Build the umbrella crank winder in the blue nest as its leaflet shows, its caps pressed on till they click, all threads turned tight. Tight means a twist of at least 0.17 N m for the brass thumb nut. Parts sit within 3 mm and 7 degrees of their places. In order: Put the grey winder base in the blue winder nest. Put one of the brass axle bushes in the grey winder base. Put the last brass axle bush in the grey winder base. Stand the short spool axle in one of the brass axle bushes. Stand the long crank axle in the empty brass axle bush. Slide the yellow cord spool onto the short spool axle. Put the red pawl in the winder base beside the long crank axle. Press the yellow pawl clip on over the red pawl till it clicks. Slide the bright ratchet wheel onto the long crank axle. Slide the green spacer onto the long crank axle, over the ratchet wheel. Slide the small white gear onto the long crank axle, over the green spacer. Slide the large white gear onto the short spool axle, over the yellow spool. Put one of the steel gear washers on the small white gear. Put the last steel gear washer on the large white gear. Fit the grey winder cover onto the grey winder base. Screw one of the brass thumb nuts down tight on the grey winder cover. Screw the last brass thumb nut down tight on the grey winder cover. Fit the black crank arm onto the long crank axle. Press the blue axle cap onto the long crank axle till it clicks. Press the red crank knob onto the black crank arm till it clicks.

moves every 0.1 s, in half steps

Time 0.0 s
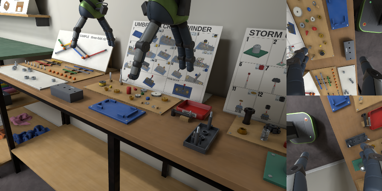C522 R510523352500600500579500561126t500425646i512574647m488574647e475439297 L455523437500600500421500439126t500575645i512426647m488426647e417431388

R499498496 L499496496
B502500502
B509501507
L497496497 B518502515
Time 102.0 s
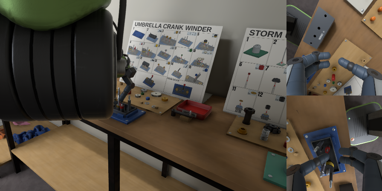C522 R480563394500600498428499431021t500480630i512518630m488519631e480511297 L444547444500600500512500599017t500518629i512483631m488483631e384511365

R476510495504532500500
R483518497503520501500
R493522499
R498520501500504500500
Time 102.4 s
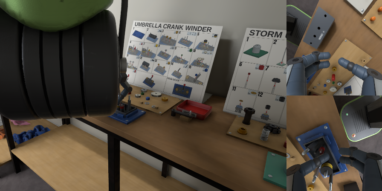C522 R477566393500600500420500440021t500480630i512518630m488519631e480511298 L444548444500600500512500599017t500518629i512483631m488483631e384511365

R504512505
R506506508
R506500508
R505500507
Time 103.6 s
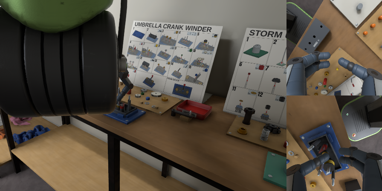C522 R478562395500600500420500440021t500480630i512518630m488519631e480511300 L433548452501600500498500600017t500518629i512483631m488483631e385511365

R499444498 L393500574501462502500
R498430505500498500500 L393498574501462502500
R497420517 L400498571501464502500
R491432548500496500500 L419498555501472502500
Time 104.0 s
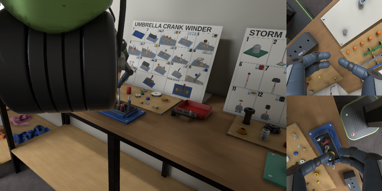C522 R478550396500600500420500440021t500480630i512518630m488519631e479511302 L415548464501600499477501597017t500518629i512483631m488483631e388511368

R484454582500496500500 L443498538501480502500
R477478606500496500500 L468500521
R476490618500496500500
R475496622500496500500 L496498502
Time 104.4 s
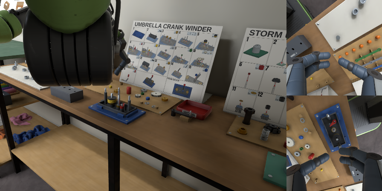C522 R474546415500600499422500438021t500480630i512518630m488519631e476510319 L409548468500600499471501596017t500518629i512483631m488483631e389511372

R475496622502496499500
R475498622502496499500
R475498621502496499500
R475498622503496501500
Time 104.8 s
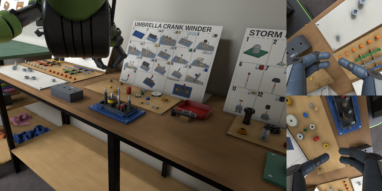C522 R469546437500600499423500436021t500480630i512518630m488519631e472504339 L409548468500600500471500596017t500518629i512483631m488483631e389511372

R476502620503496501500
R479520606503496501500
R482542587503496501500
R489568555503496501500
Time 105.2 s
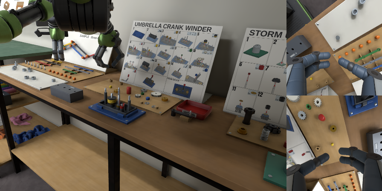C522 R466551455500600499425500434021t500480630i512518630m488519631e469495357 L409548469500600500471500596017t500518629i512483631m488483631e389511372

R495580528503496501500
R499574507
R499558498502498499500
R500532496
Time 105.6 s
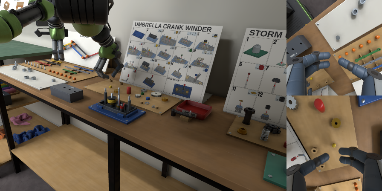C522 R465563458500600500426500433021t500480630i512518630m488519631e468491362 L409548468500600500471500596017t500518629i512483631m488483631e389511371

R500514496
hold
R501500497
hold
Rt500501499
R501502497t500503498i500498499m500498499
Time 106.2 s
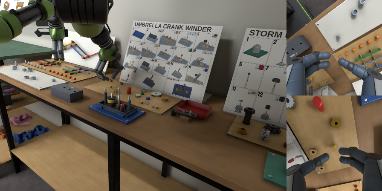C522 R465564458500600500426500433021t500480630i512518630m488519631e468491362 L409548468500600500471500596017t500518629i512483631m488483631e389511371

R501506497t500503500i500498500m500497500
R501508497t500502499m500499499
R501510497t500503499i500497499m500497499
R501510497t500501500i500499500m500499500
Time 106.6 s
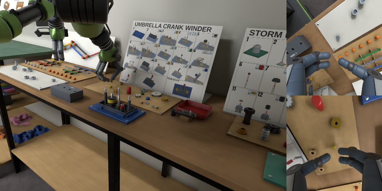C522 R465566458500600500426500433016t500483628i512516630m488517630e468491363 L409548469500600500471500596017t500518629i512483631m488483631e389511372

R501512497t500500501
R499516498501498502500t500499501
R499522498
R500526496
